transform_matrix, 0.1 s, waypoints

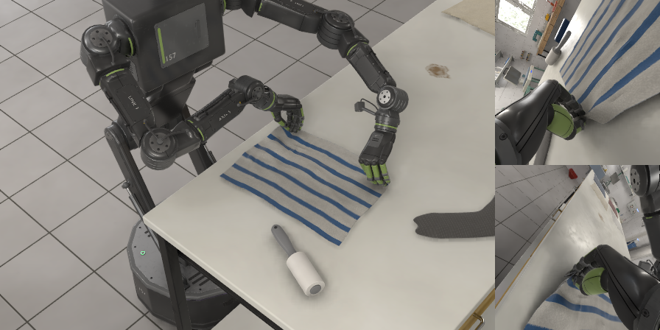R 342 169 38, 20 7 -98, -4 100 7, 0, tips 14 46 122, 23 56 127, 4 46 124, -12 48 121, -28 49 109. L 644 216 14, 32 -2 -95, -14 99 -7, 0, tips 13 -28 122, 20 -42 122, 5 -44 123, -13 -47 122, -27 -49 109. Camera 1570 -860 1421, -59 42 -69, 62 78 -6
right matrix: -0.979 -0.041 0.198 0.342 -0.027 0.997 0.074 0.169 -0.200 0.067 -0.978 0.038; gripper: 0.000; thumb: 0.014 0.046 0.122; index: 0.023 0.056 0.127; middle: 0.004 0.046 0.124; ring: -0.012 0.048 0.121; little: -0.028 0.049 0.109
left matrix: -0.936 -0.140 0.323 0.644 -0.154 0.988 -0.019 0.216 -0.317 -0.068 -0.946 0.014; gripper: 0.000; thumb: 0.013 -0.028 0.122; index: 0.020 -0.042 0.122; middle: 0.005 -0.044 0.123; ring: -0.013 -0.047 0.122; little: -0.027 -0.049 0.109

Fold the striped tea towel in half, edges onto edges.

right matrix: -0.979 -0.041 0.198 0.342 -0.028 0.997 0.069 0.169 -0.201 0.062 -0.978 0.038; thumb: 0.017 0.056 0.118; index: 0.020 0.043 0.122; middle: 0.004 0.043 0.123; ring: -0.012 0.048 0.122; little: -0.028 0.050 0.109
left matrix: -0.936 -0.142 0.322 0.645 -0.156 0.988 -0.018 0.214 -0.316 -0.067 -0.946 0.020; thumb: 0.018 -0.057 0.111; index: 0.018 -0.028 0.115; middle: 0.005 -0.037 0.119
